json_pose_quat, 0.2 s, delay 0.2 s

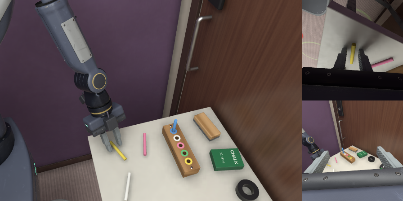R 382 -318 1144, 66 74 -15, 75 -67 1, 110. L 399 95 816, 15 -39 -91, 93 36 0, 26. Camera 318 -329 1490, 28 62 -74, 94 -34 7
{"right": {"position": [0.382, -0.318, 1.144], "rotation": [0.264, -0.690, -0.311, -0.597], "gripper": 0.110}, "left": {"position": [0.399, 0.095, 0.816], "rotation": [0.175, 0.552, 0.806, -0.122], "gripper": 0.026}}

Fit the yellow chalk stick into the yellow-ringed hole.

{"right": {"rotation": [0.264, -0.690, -0.312, -0.598]}, "left": {"position": [0.398, 0.096, 0.816], "rotation": [0.174, 0.552, 0.806, -0.122], "gripper": 0.016}}
